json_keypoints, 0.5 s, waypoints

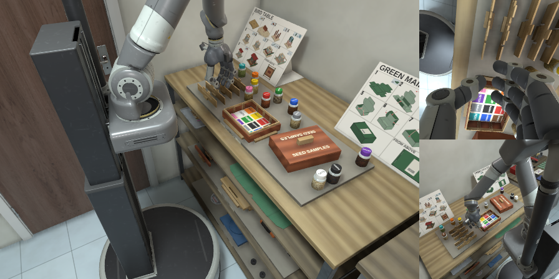R 406 266 998, 8 2 -100, 92 38 9, 9, tips 0 -17 176, 30 15 178, 0 15 178, -30 15 178. Base. Camera 81 -791 1633, 19 73 -65, 96 -27 -3
{"arm": {"points": [396.3, 263.1, 1117.6, 393.2, 260.2, 996.8, 419.6, 271.2, 999.3], "thumb": [0.0, -17.3, 175.8], "index": [30.3, 14.8, 177.8], "middle": [0.0, 14.8, 177.8], "ring": [-30.3, 14.8, 177.8]}, "base": [0.0, 0.0, 0.000]}

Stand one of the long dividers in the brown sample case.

{"arm": {"points": [402.2, 368.7, 1085.3, 400.2, 368.5, 964.4, 427.9, 374.8, 967.3], "thumb": [0.0, -18.1, 176.0], "index": [30.3, 15.0, 177.8], "middle": [0.0, 15.0, 177.8], "ring": [-30.3, 15.0, 177.8]}}
